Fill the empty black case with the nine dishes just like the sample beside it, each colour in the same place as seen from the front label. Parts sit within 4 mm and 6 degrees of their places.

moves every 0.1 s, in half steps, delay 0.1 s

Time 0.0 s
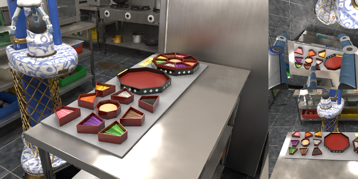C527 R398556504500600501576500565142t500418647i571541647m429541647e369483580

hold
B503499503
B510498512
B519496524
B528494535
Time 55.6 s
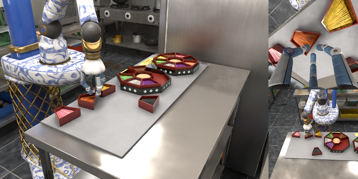C527 R461617480500600500600500496023t500481647i517510647m483510647e436497533

R500520500500500500500t500505500i495497500m504498500
Rt500505500i495497500m505497500
R500502500t500505500i495498500m505497500
Rt500505500i495497500m505497500
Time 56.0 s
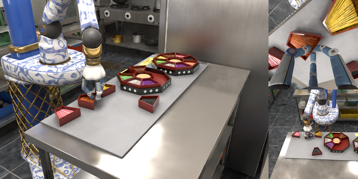C527 R461622480500600501600500496012t500486647i512507647m487507647e439499531

Rt500505500i495497500m505497500
Rt500499500i495497500m501499500
Rt500507496i491494494m509495494
Rt500520488i477486481m523486482
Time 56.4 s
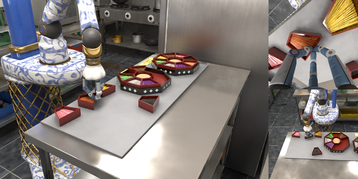C527 R461622480500600500600500496004t500489648i508505648m491505648e439499531

Rt500530479i468481468m532481469
Rt500531477i467480466m534480466
Rt500530478i467480465
Rt500529479
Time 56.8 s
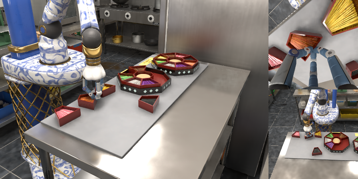C527 R461622480500600500600500496000t500491646i505504646m495504645e439499530

hold
hold
R500480500
R500460500
R500442500
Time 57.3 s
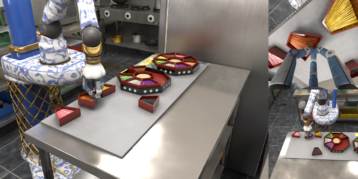C527 R461619480500600500600500496000t500492646i505504645m495504645e438499531

R503430500
R516436508501502502500
R532452516501506502500
R555476527500510500500
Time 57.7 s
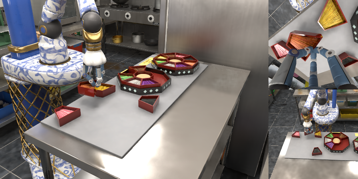C527 R463606482500600501600500495000t500492646i505504645m495504645e432494537

R574492535500514500500
R591500545501516502500e545518527
R600502550501518502500
R604500552500518500500
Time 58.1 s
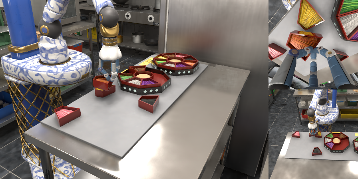C527 R479604490499600501599501484000t500492646i505504645m495504645e437495542

R604500552500518500500
R605500551500518500500
R605500551500520500500
R604500552500520497500
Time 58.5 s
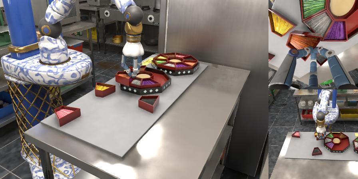C527 R502604502498600501596502471000t500492646i505504645m495504645e448502547

R604502552500518497500
R603506551502518499500
R601512549500518500500e556564518
R589516543500516500500
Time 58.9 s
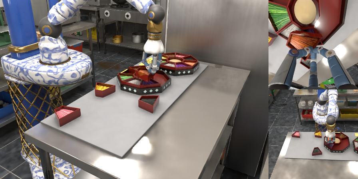C527 R524605513498600501591503458000t500492646i505504645m495504645e459511551

R575516537502512499500
R550512523500510497500
R530508513
R512504506
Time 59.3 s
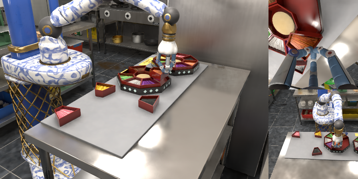C527 R538608520497600501586503450000t500492646i505504645m495504645e468524553

R503500500
hold
hold
hold
R499502498500502500500
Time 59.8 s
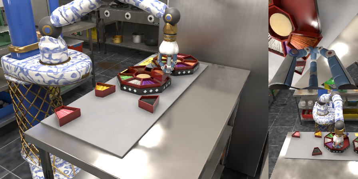C527 R539609521498600501587502450000t500492646i505504645m495504645e469525553

R498506501
R498510501
R498510501
R497510500
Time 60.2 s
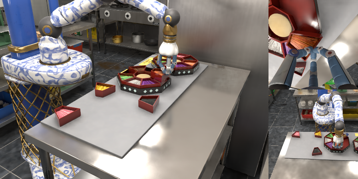C527 R539610521498600501586502449000t500492646i505504645m495504645e469525553

R498510501
R498510501
R498512501
R497510500
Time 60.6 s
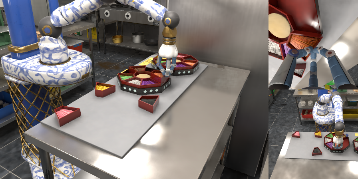C527 R538613521498600501586502449000t500492646i505504645m495504645e469526553

R499510498
R500510500
R500510500
R500510500
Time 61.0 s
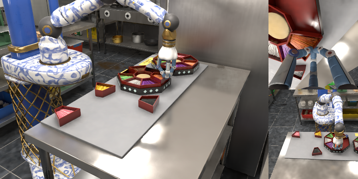C527 R538615521498600501586502449000t500492646i505504645m495504645e470527553

R500510500
R500510500
R500510500
R500512500
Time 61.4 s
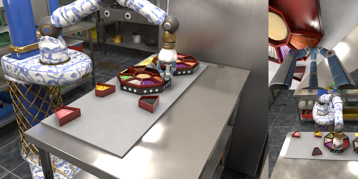C527 R538618521498600501586502449000t500492646i505504645m495504645e470528553

R500510500
hold
hold
Rt500520488i476485480m523486481
Rt500505497i494496496m506496496
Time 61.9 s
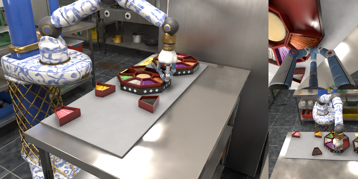C527 R538619521498600501586502449000t500492646i505504645m495504645e471528553

Rt500499500i501500500m499500500
Rt500499500i501500500m499501500
R500500500t500499500i501500500m499500500
Rt500498499i501501499m499501499
Rt500493500i508504500m494503500
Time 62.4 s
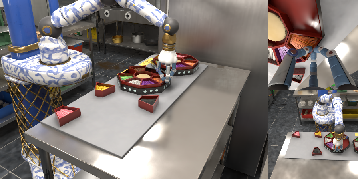C527 R539619521498600501586502449004t500488646i507506646m492506646e471528553

Rt500490500i509504500m492503501
Rt500493501
R500488500t500498501m495502501
R500472500t500501500i502501500
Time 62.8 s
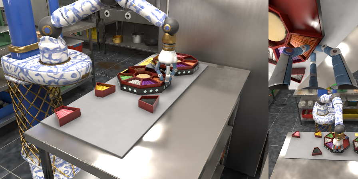C527 R538619521498600501586502449021t500480646i515509646m485509646e471528553

R498458494
R496450488500498500500
R490458470502496499500
R482476446500494500500
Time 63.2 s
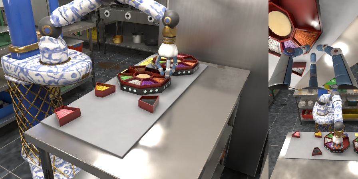C527 R538610519499600501587502450022t500481646i516510646m484510647e469525552

R475492419499490498500e495498464
R469500398499488498500e496504451
R463506383500486500500e495512436
R462510379500486500500e493518430
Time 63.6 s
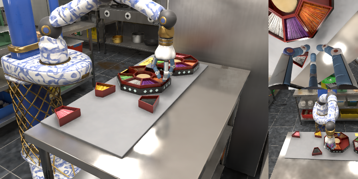C527 R532608501499600501590501457022t500481646i516510646m483510647e467524544

R465516389499486498500e494520435
R469518408499488498500e494522445
R478514434499492498500
R486510458499496498500
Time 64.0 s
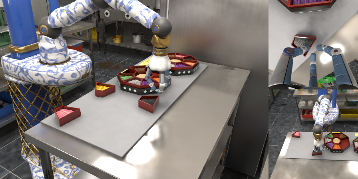C527 R525612479500600501594501466022t500481646i516510646m483510647e466528530

R494506479
R498502494500498500500
hold
hold
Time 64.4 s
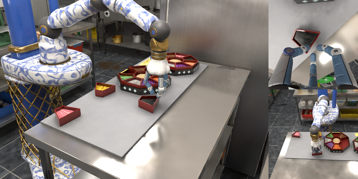C527 R524613475500600501595500467022t500481646i516510646m483510647e466531526

R500500500
hold
R500506500
R501516502498500501500
R501528502
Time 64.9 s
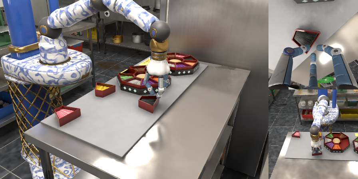C527 R524614475500600501595500467022t500481646i516510646m483510647e466531526

R500536500m501499500
R500532500t500504500i497497500m504497500
R500524500
R500512500t500504500m504498500
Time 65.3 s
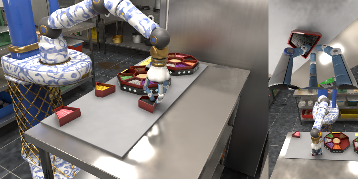C527 R525621475500600500595500467018t500483646i515509646m485508647e467534526

Rt500504500i496498500m505498500
Rt500504500m505498500
Rt500504500i496498500m505497500
Rt500504500i496498500m505497500
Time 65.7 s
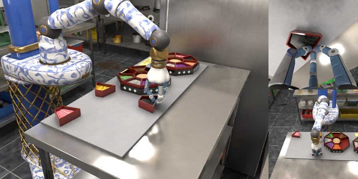C527 R525622475500600500595500467008t500488646i511507646m490506647e467534526

Rt500499500i496498500m503498500
Rt500499500i496498500m500499499
Ri496497500
Ri496497500m499500499
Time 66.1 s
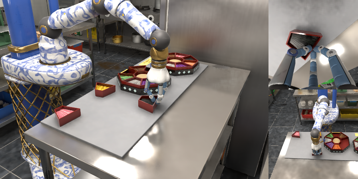C527 R525622475500600500595500467005t500487647i508505647m492505647e467534526

Rt500509495i490494493m512493493
Rt500521488i477486480m526485481
Rt500530479i467481465m536480466
Rt500529479i467481465m535480465
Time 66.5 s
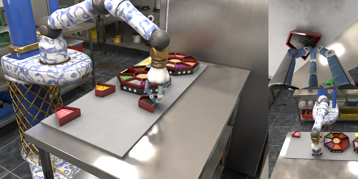C527 R525622475500600500595500467000t500489646i505503646m495503645e467534526

hold
hold
R500486500
R500468500
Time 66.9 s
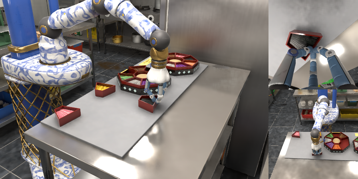C527 R525622475500600500595500467000t500490645i505503645m495503645e467534526

R498448501
R500432503
R504432515500498500500
R508446531500492500500
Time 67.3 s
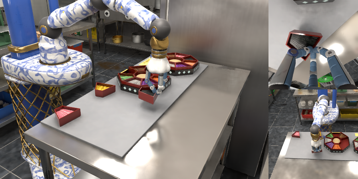C527 R525610475500600500595500468000t500490645i505503645m495503645e465530527

R516468558498486501500
R523486585500480503500
R530496607501474502500
R534500619501472502500e506482568
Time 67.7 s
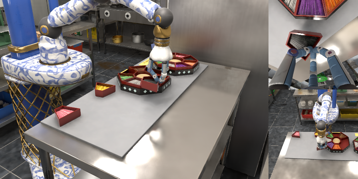C527 R529604490500600500598500479000t500490645i505503645m495503645e464523534

R534500627501470502500
R535502631501468502500
R534506629500468500500
R536508628500470500500
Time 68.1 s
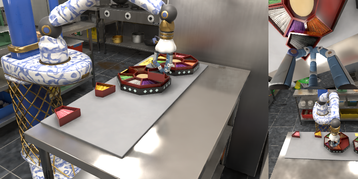C527 R536605517499600500600501502000t500490645i505503645m495503645e465520548

R532512616501472502500
R526516598501476502500
R519512568500484500500
R512510546500490500500
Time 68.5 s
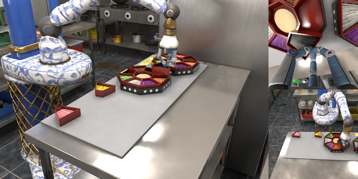C527 R542607540498600499598502521000t500490645i505503645m495503645e467521558

R507506522
hold
hold
R499498498
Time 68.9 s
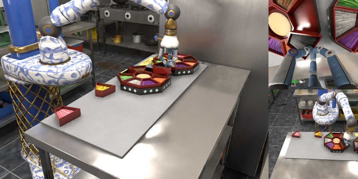C527 R543609544498600499597502524000t500490645i505503645m495503645e468523561

hold
R499500498500498500500
R497502500502498499500
R494504499500498497500
R494508499
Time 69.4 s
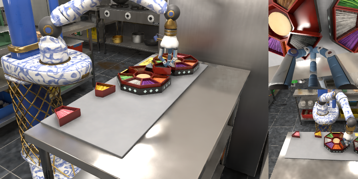C527 R543609544499600500597501525000t500490645i505503645m495503645e467522561

R496510501
R497512500e503506508
R497510500
R497510500
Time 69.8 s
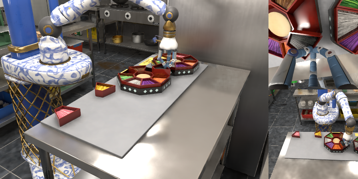C527 R542611544500600499597500525000t500490645i505503645m495503645e467522562

R497510500
R500510500
R500510500
R500510500
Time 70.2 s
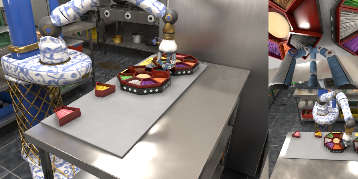C527 R541614544500600499597500525000t500490645i505503645m495503645e467523562

R500510500
R500510500
R500510500
R500510500
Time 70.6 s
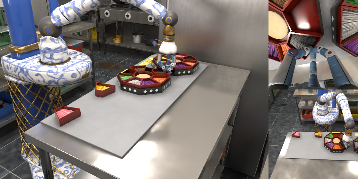C527 R542616544500600499597500525000t500490645i505503645m495503645e468524562

R500512500
R500512500
R499508498
hold
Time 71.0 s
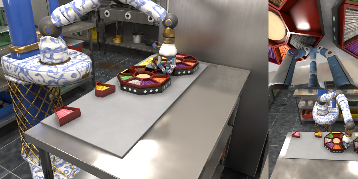C527 R542619544500600499597500525000t500490645i505503645m495503645e469525562

hold
R500500500
hold
Rt500518489i478487482m523487482
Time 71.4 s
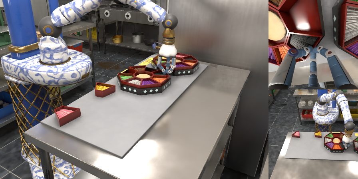C527 R542619544500600499597500525000t500490645i505503645m495503645e469525562

Rt500503499i496497498m504497498
R500498500t500499500i501500500m499500500
Rt500499500i501501500m499501500
Rt500499499i501501499m499501499
Rt500499499i501501499m499501499
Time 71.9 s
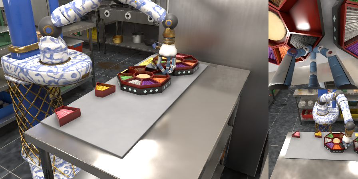C527 R542619544500600499597500525003t500487646i507505646m493505646e469525562

Rt500492500i508504500m492504500
Rt500490501i508504501m491504501
Rt500494501i507504501m492504501
R500494500t500500501i504502501
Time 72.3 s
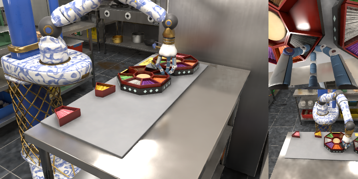C527 R542619544500600499597500525019t500479646i514508646m486508646e469525562

R500480500t500502500
R499464498
R494454495500502500500
R484454485500504500500
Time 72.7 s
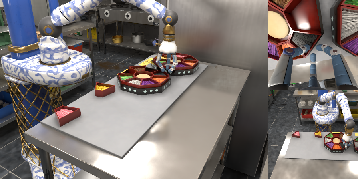C527 R542614544500600499597500525022t500481646i516509647m484510646e468523562

R467468470500508500500
R449484451500512500500
R431494434501518502500
R418498424501522502500
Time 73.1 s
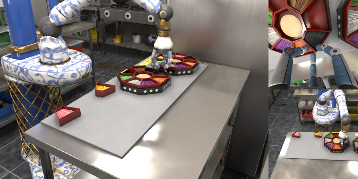C527 R533608536500600500598500518022t500481646i516509647m484510646e463515560

R412500419500522500500e463460480
R411500417500522500500
R411498417500524503500
R411498414500524503500
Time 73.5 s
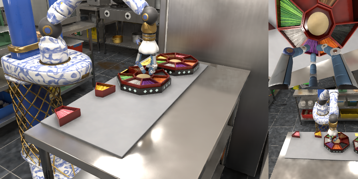C527 R515608518501600500600499501022t500481646i516509647m484510646e454506555

R409500415500524503500
R409500415498524501500
R411500417500524500500
R411500417500524500500e480490467
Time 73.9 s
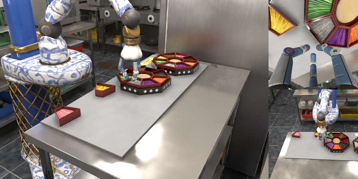C527 R496608500500600500599500483022t500481646i516509647m484510646e447501547

R411498414500522503500
R412500416500522503500
R411500417500524500500
R411500417500524500500
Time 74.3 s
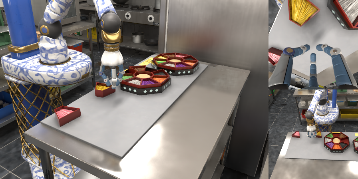C527 R477608481500600501594500466022t500481646i516509647m484510646e443499539

R411500417498524501500
R412504416498524501500
R411510417498524501500e496520448
R416514421500522500500
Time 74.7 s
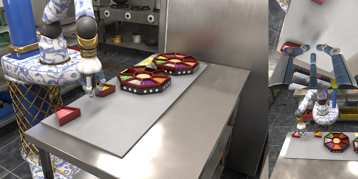C527 R457609463500600501586500450022t500481646i516509647m484510646e439500529

R427516432500518500500
R442514446498514501500
R461512464498510501500
R478508481498506501500
